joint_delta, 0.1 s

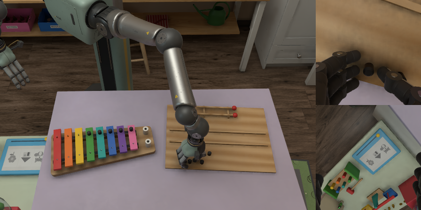R joints 131 3 -110 92 -71 41 88, 484 40 204, 0 0 -100, 0 100 0, 126, tips 0 -75 145, 23 74 147, 0 74 147, -23 74 147. L joints -2 109 -41 61 -58 40 24, 254 815 28, 2 -3 -100, -76 65 -4, 24, tips 0 22 145, 23 -19 147, 0 -20 146, -23 -20 146. Torso joints 590. Base. Camera 845 1113 1210, -49 -38 -79, -63 78 1

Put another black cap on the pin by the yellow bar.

L508501495505499498501501t500500500i500500500m500500500r500501500 B500500500
